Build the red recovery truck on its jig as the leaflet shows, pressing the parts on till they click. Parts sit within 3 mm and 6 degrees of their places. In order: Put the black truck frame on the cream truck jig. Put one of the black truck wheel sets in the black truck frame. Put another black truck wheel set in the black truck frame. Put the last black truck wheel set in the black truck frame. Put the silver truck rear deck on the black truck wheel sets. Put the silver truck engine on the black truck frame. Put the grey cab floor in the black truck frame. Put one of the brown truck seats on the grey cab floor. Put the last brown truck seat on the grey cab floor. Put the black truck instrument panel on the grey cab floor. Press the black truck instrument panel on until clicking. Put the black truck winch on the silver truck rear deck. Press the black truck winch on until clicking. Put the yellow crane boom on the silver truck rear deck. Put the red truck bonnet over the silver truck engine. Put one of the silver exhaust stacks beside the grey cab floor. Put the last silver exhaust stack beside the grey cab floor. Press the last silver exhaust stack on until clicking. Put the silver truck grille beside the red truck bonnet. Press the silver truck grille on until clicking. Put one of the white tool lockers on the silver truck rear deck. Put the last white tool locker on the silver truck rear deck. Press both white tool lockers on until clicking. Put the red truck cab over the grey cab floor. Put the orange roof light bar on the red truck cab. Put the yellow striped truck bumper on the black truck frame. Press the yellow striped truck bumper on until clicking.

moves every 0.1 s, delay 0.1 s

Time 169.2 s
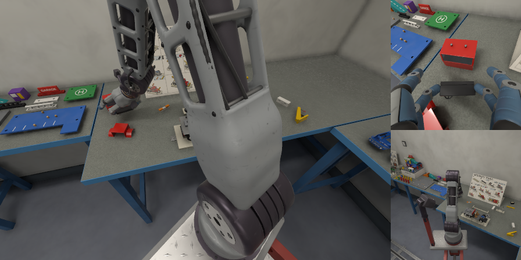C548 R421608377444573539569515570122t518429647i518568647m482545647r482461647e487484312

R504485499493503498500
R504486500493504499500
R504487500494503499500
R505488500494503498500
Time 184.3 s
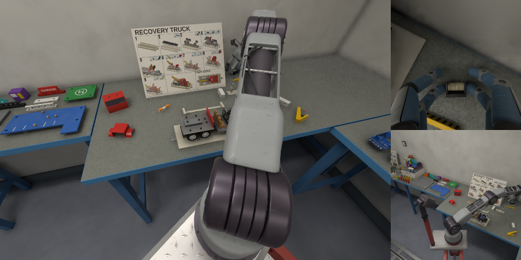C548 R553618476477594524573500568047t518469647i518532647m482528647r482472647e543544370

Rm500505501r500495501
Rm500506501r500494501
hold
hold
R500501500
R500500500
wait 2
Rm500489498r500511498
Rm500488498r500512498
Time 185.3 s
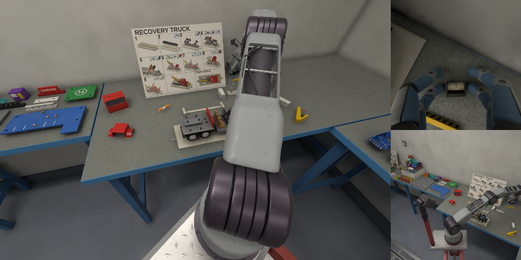C548 R553618476477594524573500568047t518469647i518532647m482532648r482467648e543544370

hold
hold
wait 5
R500491500
R501482498500499500500
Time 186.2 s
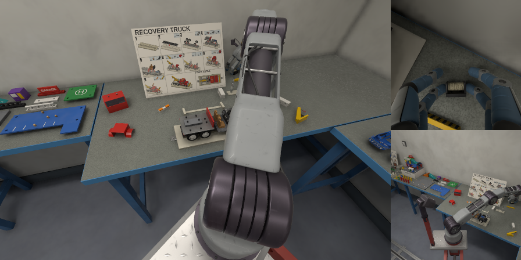C548 R553618476477594524573501568047t518469647i518532647m482526647r482473647e543544370

R506473491500496500500
R514473481499492500500
R526478467499488500500
R534488456499485500500
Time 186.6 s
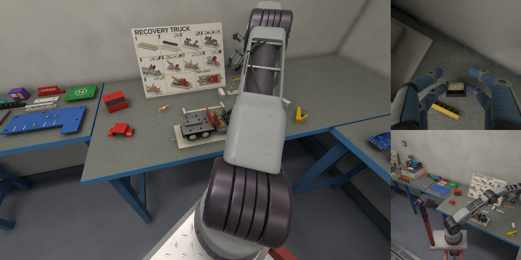C548 R556609472475594523569500572047t518469647i518532647m482526647r482473647e545539368

R540495448499482500500
R541499446499480500500
R540501447499481500500
R538503450499483500500
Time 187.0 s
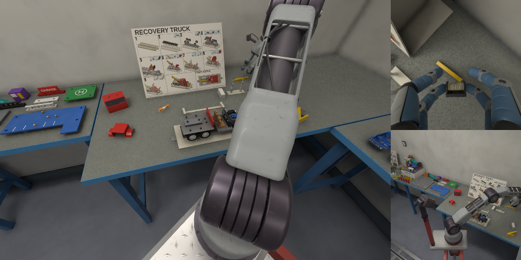C548 R570606452471594516550501587047t518469647i518532647m482526647r482473647e553525358

R532508458500486500500
R524515467500489501500
R513518481499493501500
R506518491499497500500
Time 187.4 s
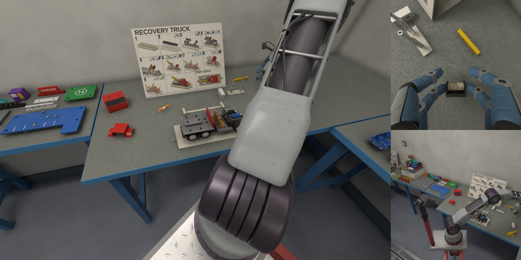C548 R583609435467594511532500595047t518469647i518532647m482526647r482473647e560519350

R501512498
hold
hold
hold
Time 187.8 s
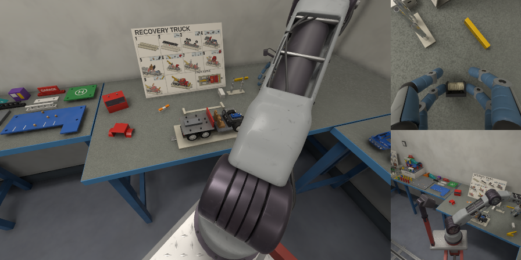C548 R584614432467594509529501596047t518469647i518532647m482526647r482473647e561520351

hold
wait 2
R500503500
R500505500
R500508500
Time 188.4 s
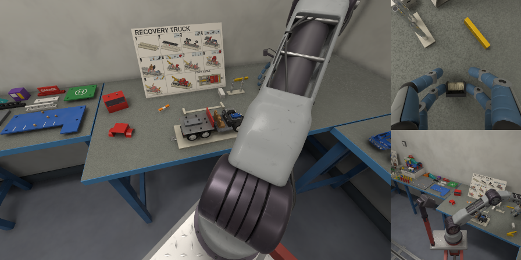C548 R584615432467594509529501596047t518469647i518532647m482526647r482473647e561521351

R500508500
R500508500
R500505500
hold
